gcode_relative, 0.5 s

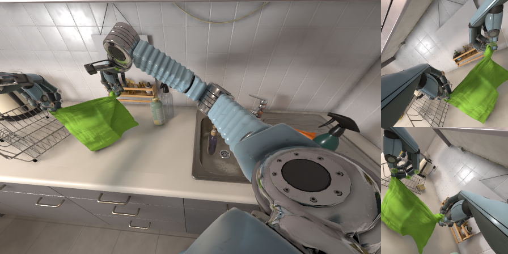R 669 -136 257, 5 0 -100, 99 11 5, 0, tips 15 80 126, 25 93 127, 7 95 128, -11 90 123, -28 93 107. L 689 58 257, 6 -2 -100, -95 31 -6, 0, tips 16 -79 126, 25 -89 127, 7 -90 127, -11 -90 122, -28 -93 106. Camera 104 -54 482, 58 -49 -65, -65 -76 0

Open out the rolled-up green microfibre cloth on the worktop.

T1 G91 G1 X69.0 Y-7.2 Z28.3 A1.3 B-10.3 C-0.1 S0.5
T2 G91 G1 X68.5 Y-6.5 Z28.8 A-3.4 B-9.7 C0.2 S0.0
